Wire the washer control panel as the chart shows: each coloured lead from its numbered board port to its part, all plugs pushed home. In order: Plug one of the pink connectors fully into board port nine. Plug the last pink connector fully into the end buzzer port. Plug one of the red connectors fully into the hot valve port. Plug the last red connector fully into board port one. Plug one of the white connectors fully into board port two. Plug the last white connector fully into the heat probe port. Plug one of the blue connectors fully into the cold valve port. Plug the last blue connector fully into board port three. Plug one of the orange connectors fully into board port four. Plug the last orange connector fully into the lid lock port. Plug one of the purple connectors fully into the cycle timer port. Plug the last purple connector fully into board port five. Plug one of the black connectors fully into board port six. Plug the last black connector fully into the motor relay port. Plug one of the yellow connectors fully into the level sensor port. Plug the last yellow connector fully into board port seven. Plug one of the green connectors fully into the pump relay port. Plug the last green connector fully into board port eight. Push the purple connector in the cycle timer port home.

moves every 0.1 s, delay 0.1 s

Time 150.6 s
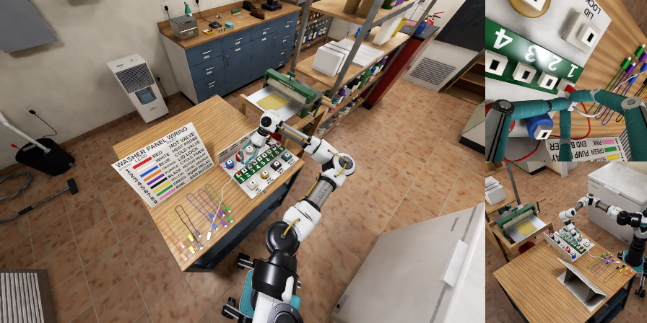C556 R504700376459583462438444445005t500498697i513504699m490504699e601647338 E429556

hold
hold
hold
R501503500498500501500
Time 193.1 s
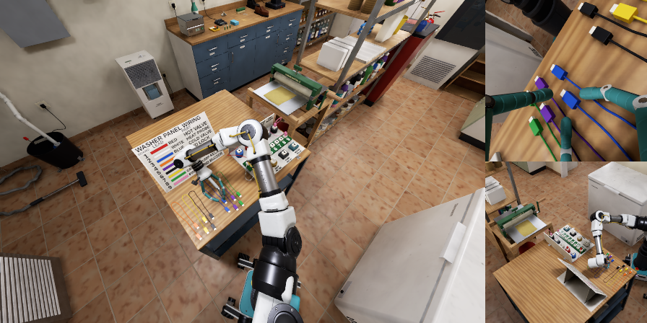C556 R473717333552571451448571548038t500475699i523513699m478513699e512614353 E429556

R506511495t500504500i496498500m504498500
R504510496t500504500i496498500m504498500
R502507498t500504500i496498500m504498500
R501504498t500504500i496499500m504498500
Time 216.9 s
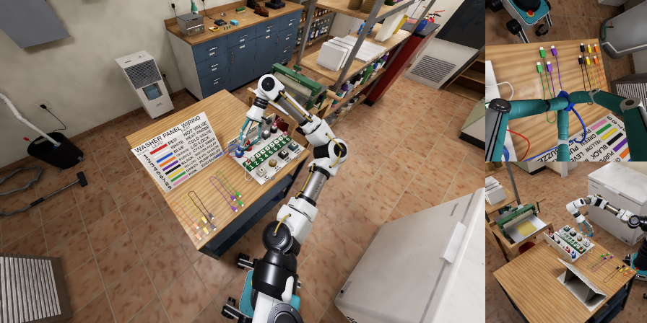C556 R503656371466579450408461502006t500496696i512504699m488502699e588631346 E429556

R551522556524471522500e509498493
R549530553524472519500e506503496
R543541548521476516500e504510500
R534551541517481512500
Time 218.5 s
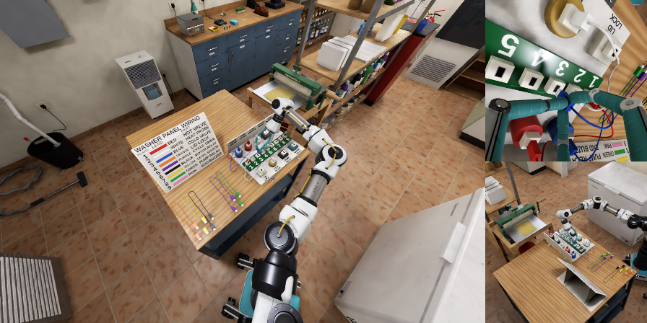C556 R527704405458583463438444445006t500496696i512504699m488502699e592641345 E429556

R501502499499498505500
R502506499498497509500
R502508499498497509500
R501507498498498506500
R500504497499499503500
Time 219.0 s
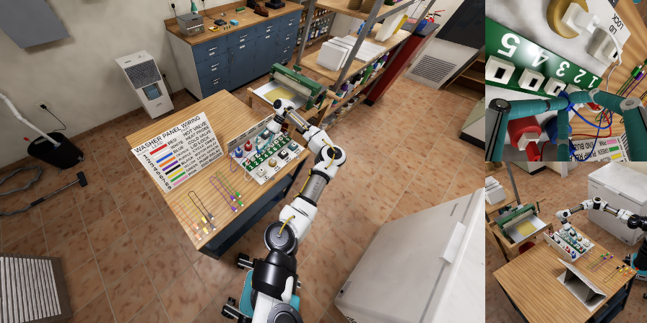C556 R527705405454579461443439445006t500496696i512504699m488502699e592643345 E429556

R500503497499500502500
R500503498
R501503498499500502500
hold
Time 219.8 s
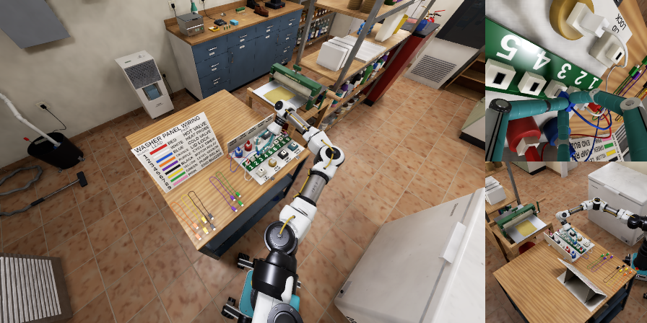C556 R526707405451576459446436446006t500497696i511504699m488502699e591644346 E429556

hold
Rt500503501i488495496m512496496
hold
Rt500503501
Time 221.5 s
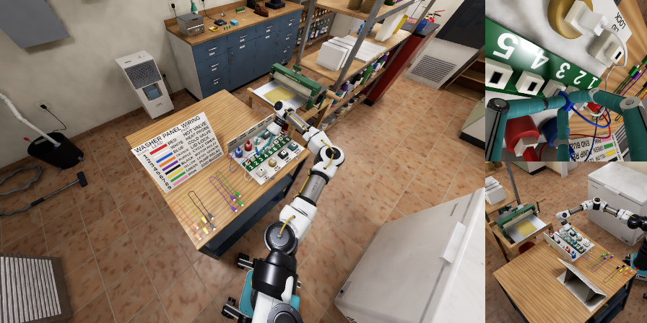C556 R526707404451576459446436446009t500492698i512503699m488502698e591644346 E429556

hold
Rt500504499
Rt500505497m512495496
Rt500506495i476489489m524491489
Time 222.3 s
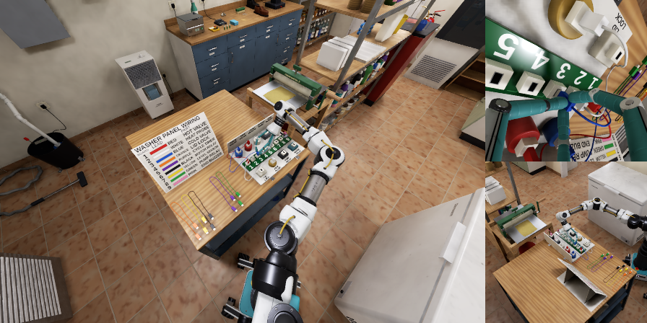C556 R526708404451577459446436446006t500496697i512503698m488502698e591644346 E429556

Rt500509502
hold
Rt500498501
Rt500494499i478492490m523493490
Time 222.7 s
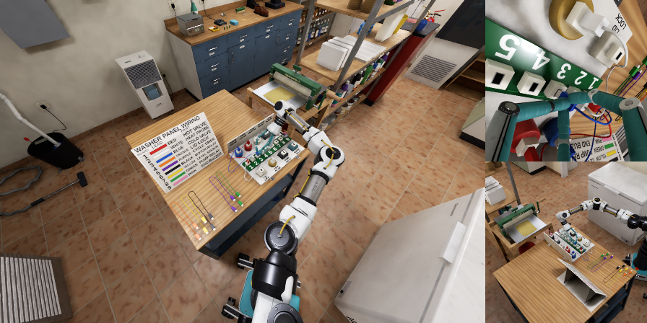C556 R526708404451577459446436446002t500500699i510503698m490502698e591644346 E429556

Ri478493491m523494491
Rt500499500i478495491
hold
hold
hold
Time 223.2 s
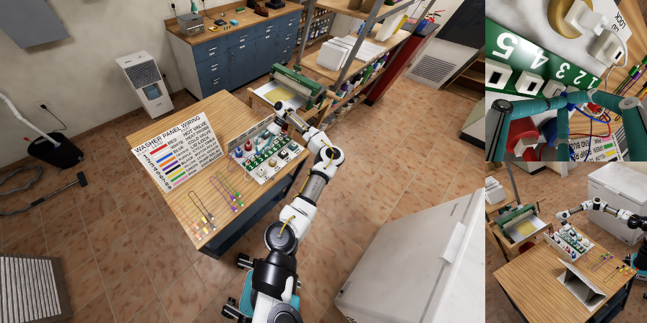C556 R526708404451576458446436446004t500495699i510502698m490501698e591644346 E429556

R501499500
R502499500
R503499501
R504500501
R504500502
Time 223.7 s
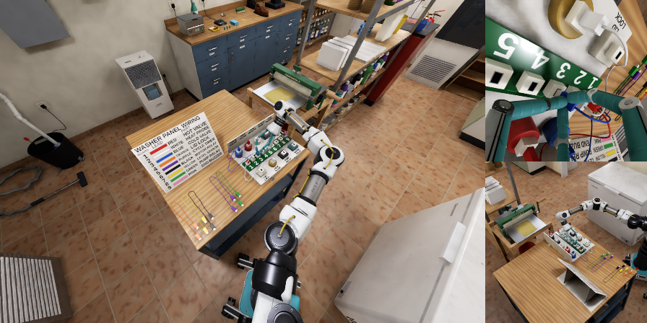C556 R526708404451576458446436446004t500495699i510502698m490501698e591644346 E429556

R504500502
R503502501
R501504500
R500506499
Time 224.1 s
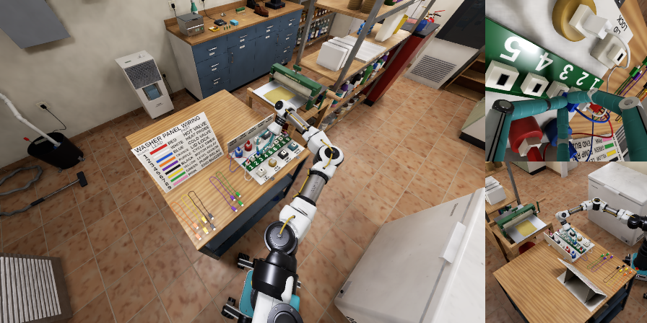C556 R527708405451576458446436446004t500495699i510502698m490501698e591644346 E429556

R499506499
R500503498t500503499
hold
hold
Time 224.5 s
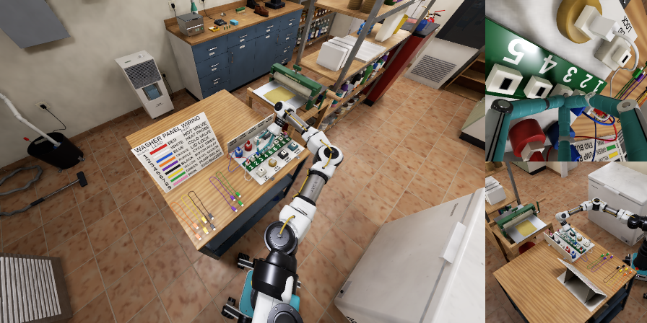C556 R527710405451576458446436446000t500493700i504501696m495500696e590645346 E429556

hold
R501496498
R501493499
hold
hold
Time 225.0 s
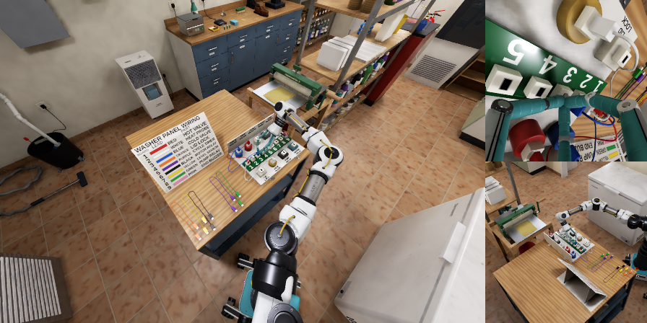C556 R527710405451577459446436446000t500493700i504501696m495500696e591644346 E429556

hold
R500498498
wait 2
R501498499501500499500
R501498500502500497500
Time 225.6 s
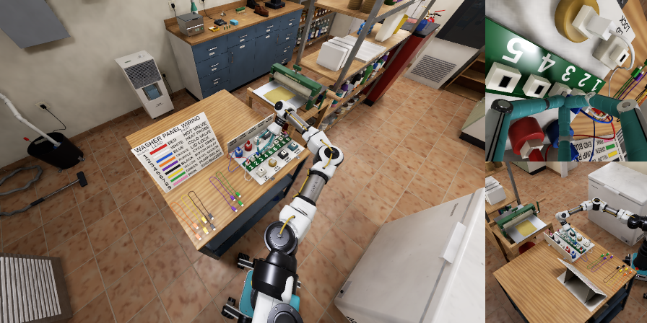C556 R527709405451577459446436446000t500493700i504501696m495500696e591644346 E429556

R502498500503500496500
R501497500503500496500
R502497500504500496500
R502498500504500496500
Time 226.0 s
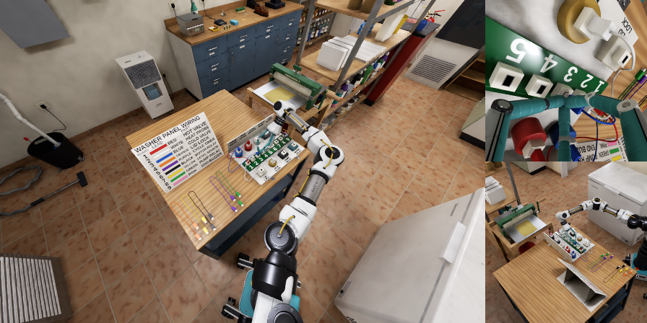C556 R528709406454580461444439444000t500493700i504501696m495500696e591644346 E429556

hold
R501500499502500497500
R501502499
R500504499501500499500
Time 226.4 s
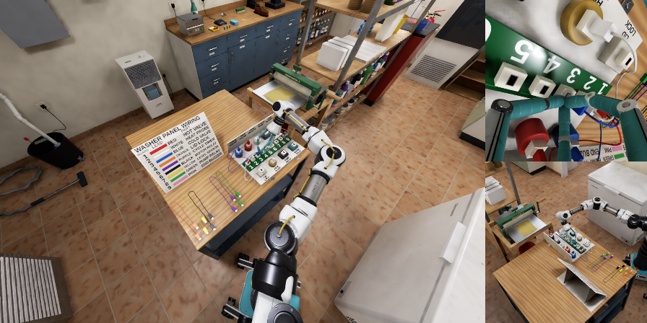C556 R528709406457582463441443442000t500493700i504501696m495500696e591643345 E429556

R500505499
R500505498
R500504498
hold
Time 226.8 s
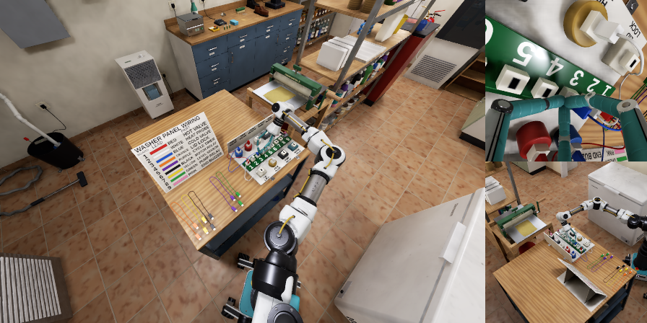C556 R528711407457583464441444442000t500493700i504501696m495500696e591643345 E429556

hold
R501498499
R501495499
R501493499
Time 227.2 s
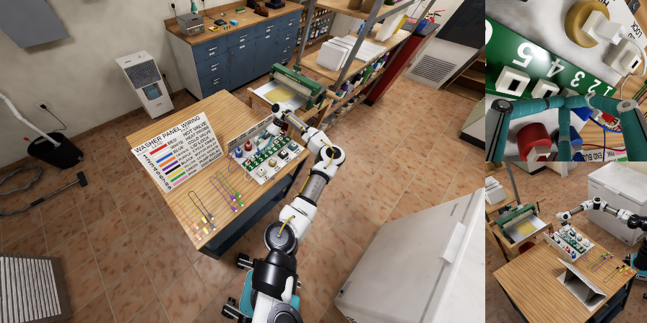C556 R528712406457583464441444442000t500493700i504501696m495500696e592643345 E429556

R501493498
hold
hold
hold
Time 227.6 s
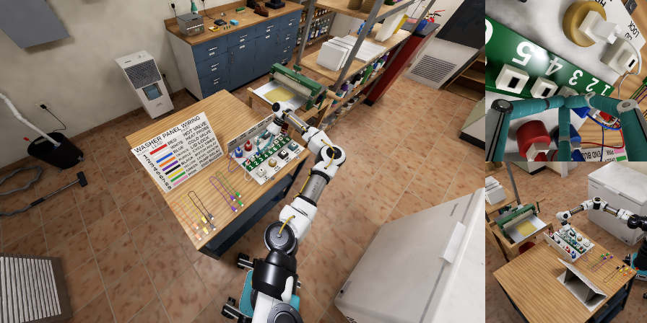C556 R528710406457583464441444442000t500493700i504501696m495500696e592642345 E429556

R500498499
hold
Rt500494500i516510504m486511503
hold
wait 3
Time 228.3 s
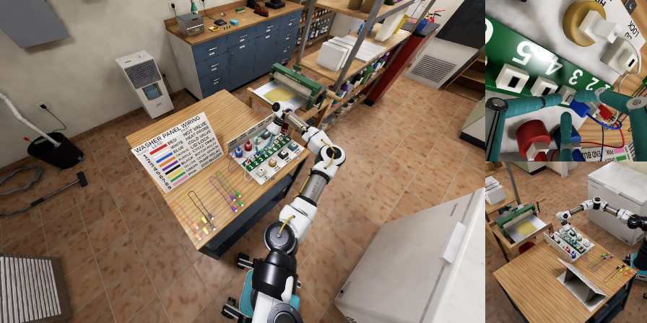C556 R528710407457583464441444442023t500487700i518510699m483510699e592642345 E429556

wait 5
R498496496502501499500
R496494494503501497500
R495493492504502496500
R495494492505502495500
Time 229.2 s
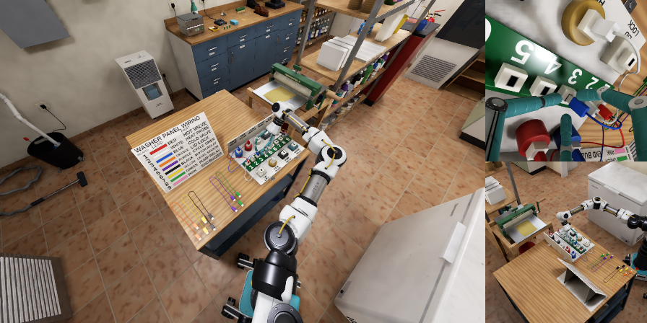C556 R528710406458584465440445441025t500487700i519511699m481511699e592642344 E429556

R495496492505502495500
R496496493504501496500
R495496493504501496500
R495497494504501497500
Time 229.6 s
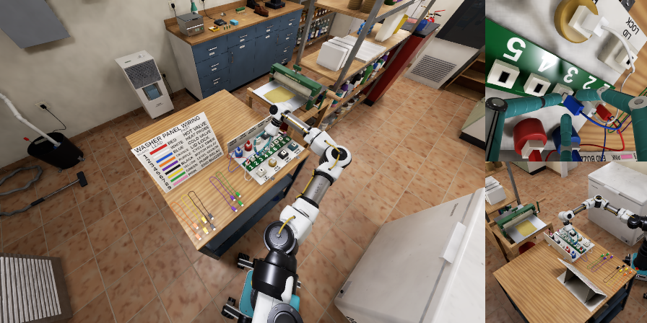C556 R526709405462588470436452440025t500487700i519511699m481511699e595640342 E429556

R497498495503501497500
hold
hold
hold
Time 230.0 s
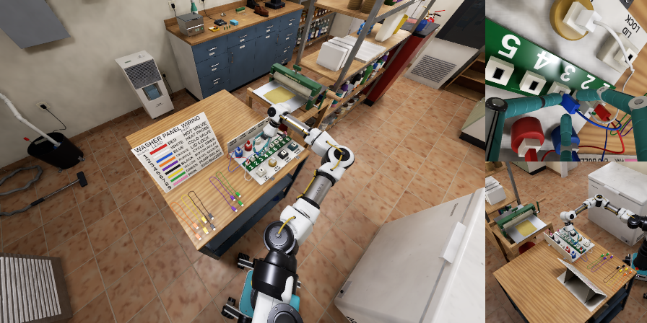C556 R525708404465590474434456439025t500487700i519511699m481511699e596638341 E429556

hold
R500499498
R499500497
hold
hold
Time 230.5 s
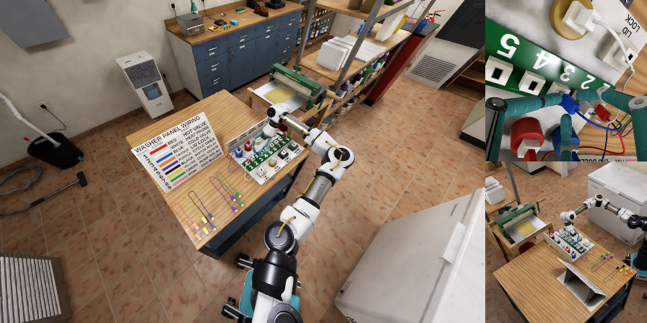C556 R525709403465590473434456439025t500487700i519511699m481511699e596638341 E429556

hold
hold
Ri477487492m522487492
Ri476486491m524486491
Ri477487490m522487491
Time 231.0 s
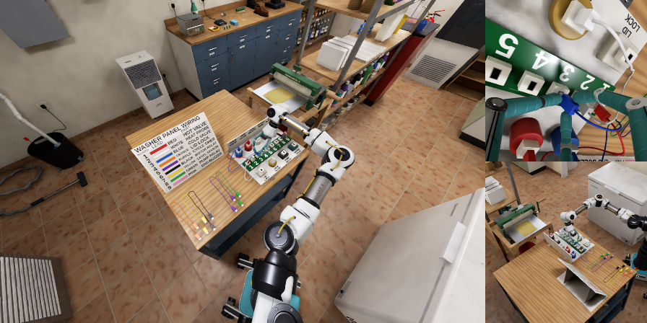C556 R525709403465590473434456439014t500487700i512505697m488505697e596638341 E429556

Ri475490489m525491489
Rt500502499i475493489m525493489
Rt500503499i476494490
Rt500505498
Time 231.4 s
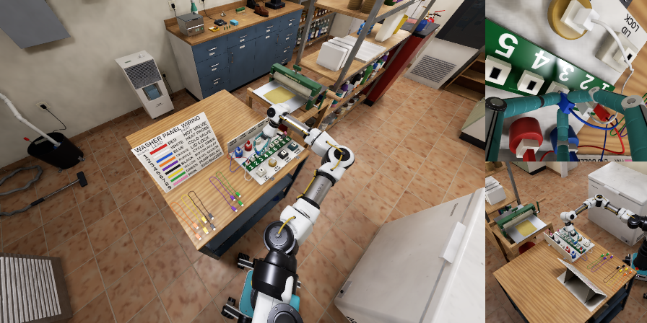C556 R525709403465590473434456439012t500486700i512502696m489501696e596638341 E429556

Rt500505498m524494490
Rt500506498i475494490
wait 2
R501500500
R501501501
R501503501
R501505500
R501506499
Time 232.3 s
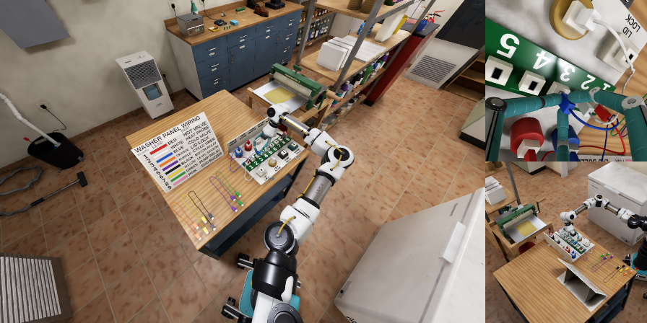C556 R525709404465590473434456439011t500488699i512502696m489501696e596638342 E429556

R501507499
hold
hold
hold
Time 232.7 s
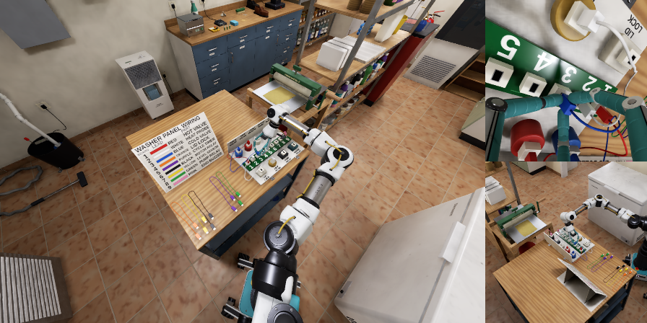C556 R525710404465590474434456439010t500489698i511503696m489502696e596639342 E429556

R500502499
R500499499
R500497499
R500496499
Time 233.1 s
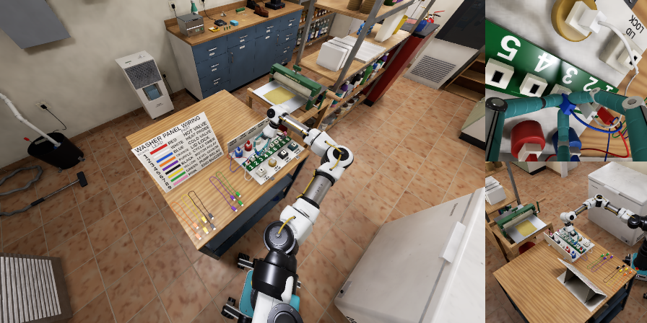C556 R525711404465590473434456439010t500489699i511503696m489502696e596639342 E429556

hold
hold
hold
Rt500492500i514508500m485508500
Rt500488499i512507498m488507498
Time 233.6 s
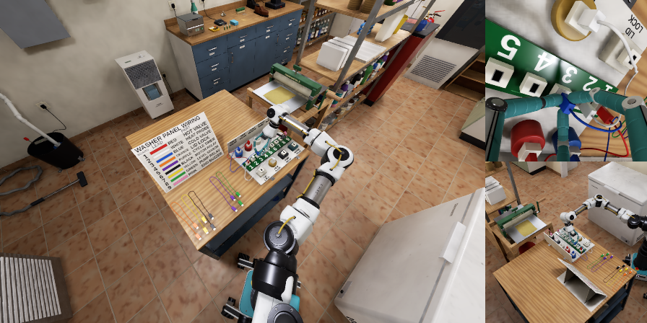C556 R525710404465590473434456439011t500488699i512503696m488502696e596638341 E429556

Rt500487499i511507497m489507497
Rt500498501i507505501m483511501
Rt500505502i500502504m487510504
Ri497501505m492508505
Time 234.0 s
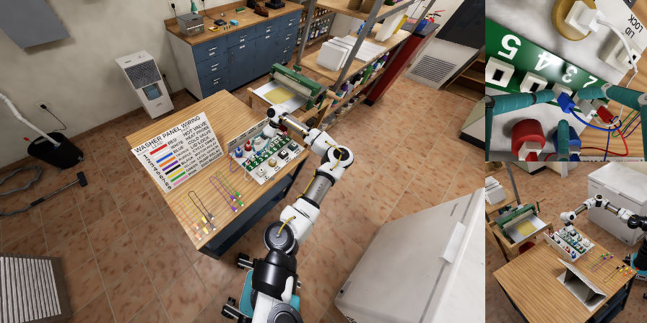C556 R525710404465590473434456439042t500477699i525511695m470513695e596638341 E429556

Ri495499503
Ri496499501
hold
Ri499500500
Rm501501501
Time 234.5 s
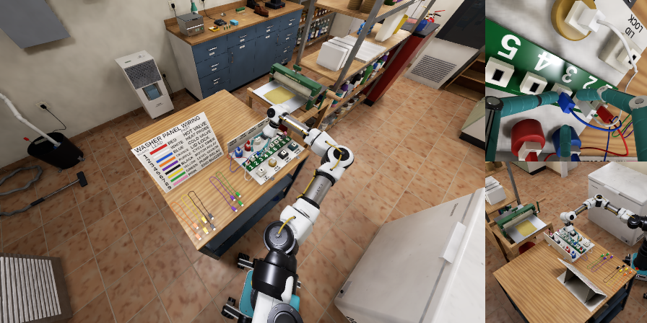C556 R525710404465590473434456439040t500482700i519511699m467519699e596638341 E429556

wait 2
R500495498503500496500
R499491497507500491500
R497486496511500484500
R496483495515501479500
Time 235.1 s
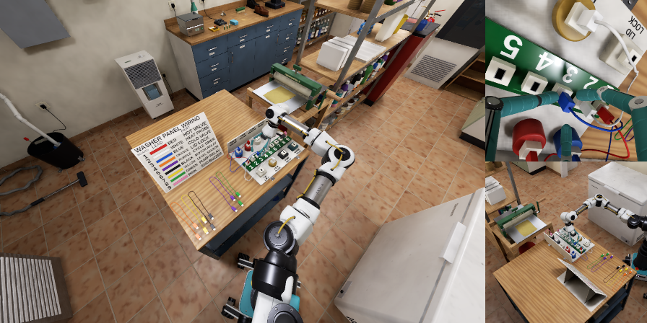C556 R525709404470592477432462437039t500482700i519511699m467519700e596637341 E429556

R496481496517501476500
R497482496518501477500
R498486497513501484500
R499492498508500491500
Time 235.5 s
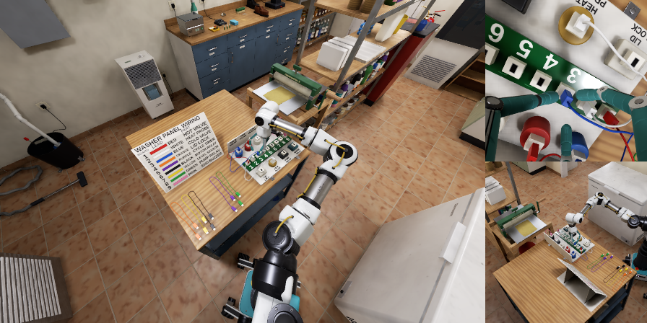C556 R526704404493600495426492434039t500482700i519511699m467519700e595631340 E429556

R500496499
hold
hold
hold
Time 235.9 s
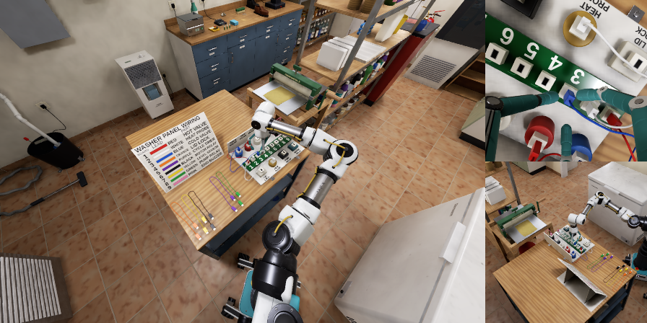C556 R526703404499600499425498434039t500482700i519511699m467519700e594629340 E429556

Ri488494500m516490500
Rm515491501
Rm515491501
Ri497498500m514492499
hold
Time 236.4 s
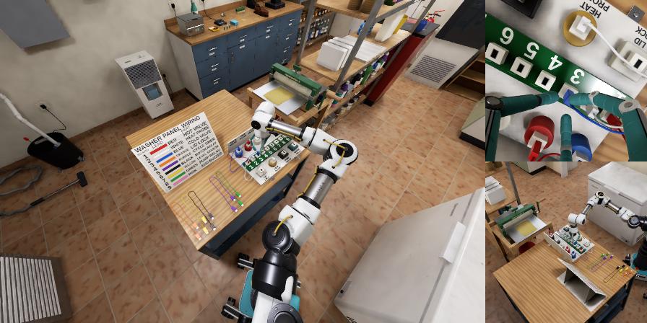C556 R526703404499600499425498434020t500482700i508505699m482510701e594629340 E429556

hold
hold
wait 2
R501500498
R501501498
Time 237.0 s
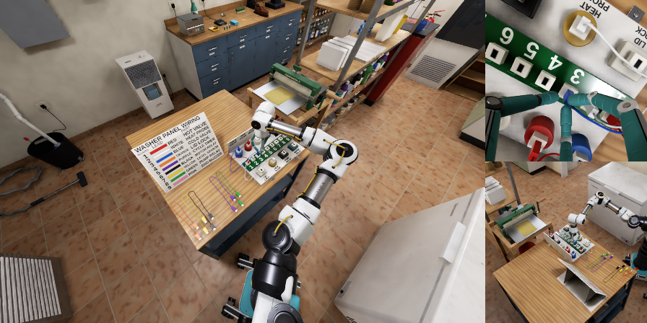C556 R526703404499600499425498434011t500482700i508505700m492504699e594629340 E429556

R501503498
R500504499
R501507499
R501509499
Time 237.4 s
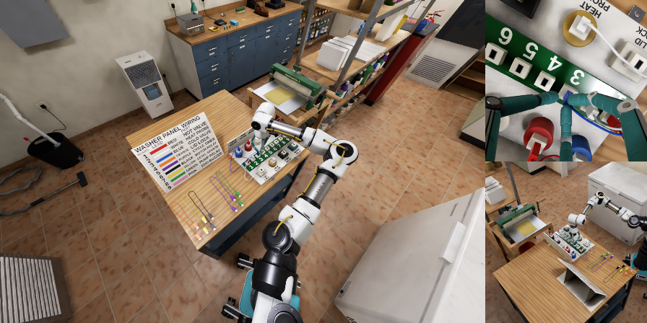C556 R526704404499600499425498434011t500482700i508505700m492504699e594629340 E429556

R501510500
R501512500m499501501
R501512500i501501502m498502502
Ri502502503m497503503
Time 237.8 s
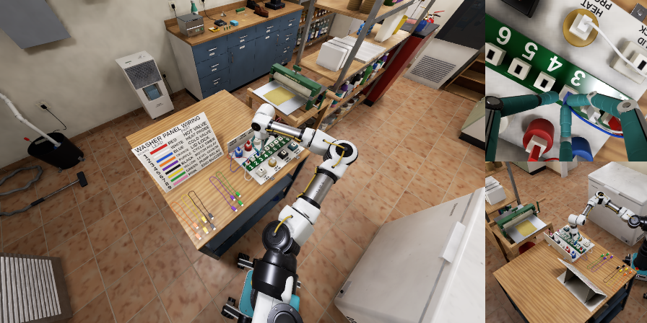C556 R526706405498600500425498434009t500482700i507503698m494503698e594629341 E429556

R501507499i503503505m496504505
R500502499i504504505m496505505
R500501499i505505505m496505505
hold
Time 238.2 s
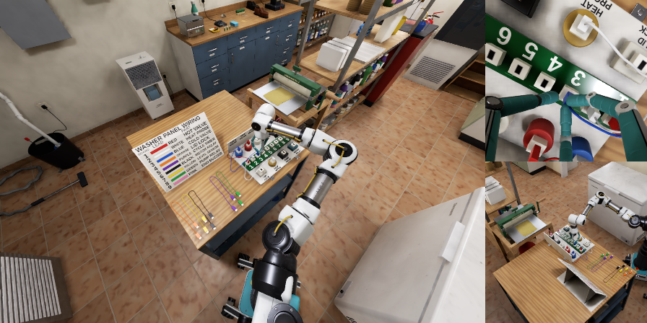C556 R526706406498600500425498434009t500482700i506504700m493504700e594629342 E429556

hold
hold
R500493498t500505500i506502498m494502498
R499482497t500499500i512505498m487505498
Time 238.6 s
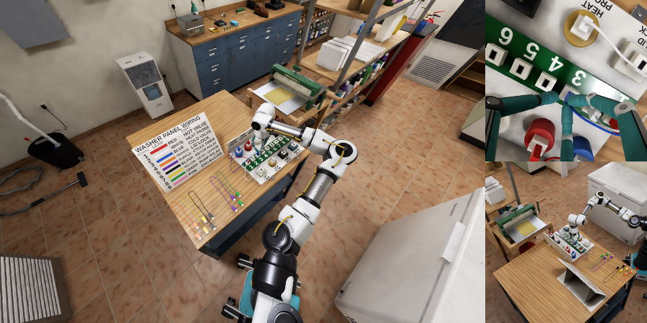C556 R526705406498600499425498434010t500482700i506505701m494505701e594629341 E429556

R493466490499502500500t500492500i518508497m482508497
R485452480499504501500t500487500i514508500m486508500
R473448466497508502500i507505500m493505500e495499504
R462451454495511503500
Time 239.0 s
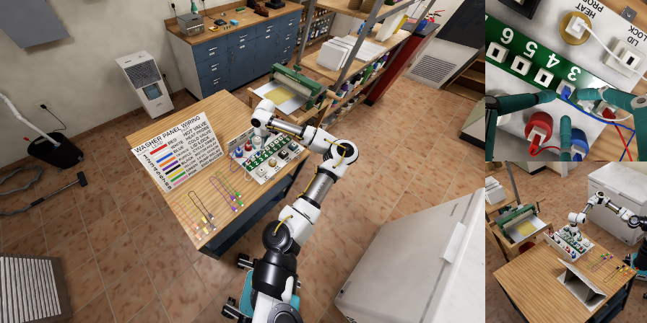C556 R524698403498600498424498435039t500476700i523513699m477513699e594628340 E429556

R454463445491517504500
R449476439487522503500
R446490437484527501500
R444499436481529498500
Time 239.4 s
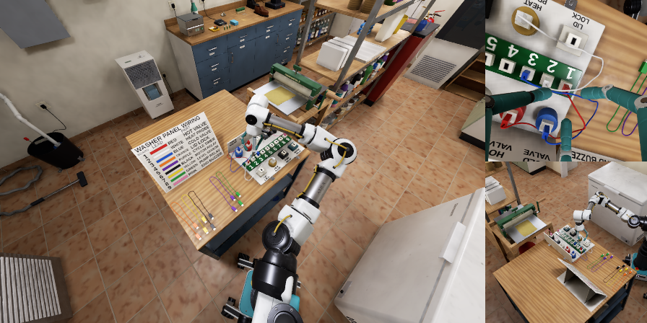C556 R511685387494600492415491448044t500472700i524514699m475514699e591627342 E429556

R443504436480530494500
R442505435479530489500
R441506435480529484500
R443506438481528481500
